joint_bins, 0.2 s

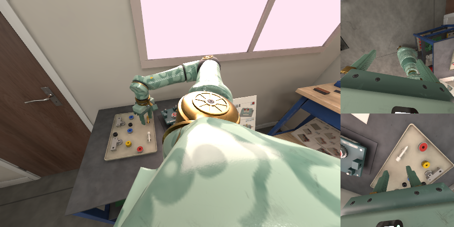R joints 98 96 -109 117 -124 90 11, 314 -477 142, 1 0 -100, 26 96 0, 48. L joints 134 51 -112 88 158 -127 79, 467 334 424, 1 0 -100, 0 -100 0, 110. Torso joints 402. Base. Head -74 42. Camera 68 -80 595, 20 -71 -67, -96 -27 0

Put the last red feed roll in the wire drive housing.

121 111 124 143 123 119 218 111 128 128 128 128 128 128 128 255 128 128 128 128 128 128
